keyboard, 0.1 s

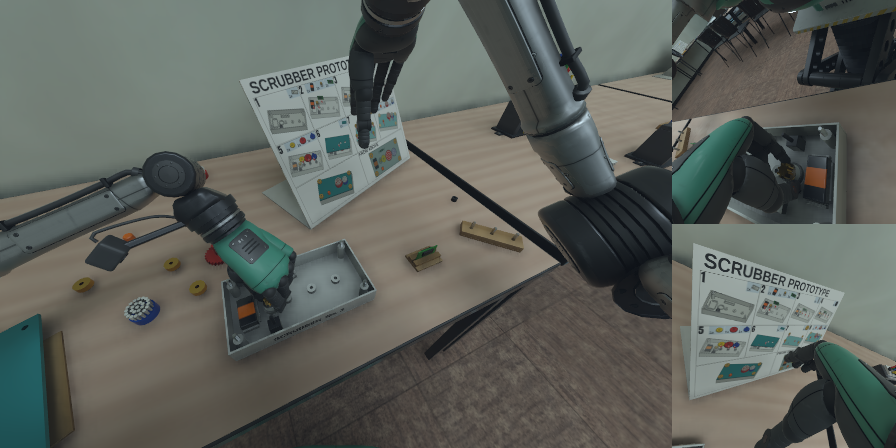R 38 139 351, 0 100 0, 0 0 100, 96, tips 15 -12 123, 21 106 124, 4 106 125, -13 107 122, -28 104 102. L -105 347 161, 1 100 -1, -86 2 51, 13, tips 16 -26 125, 16 -62 126, 7 -45 63, -10 -43 56, -22 -42 51. Base. Head 0 26. Camera 370, 0 72 69, 100 0 0

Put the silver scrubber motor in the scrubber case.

L> r7 z2 thumb 0 1 0 index -1 -2 0
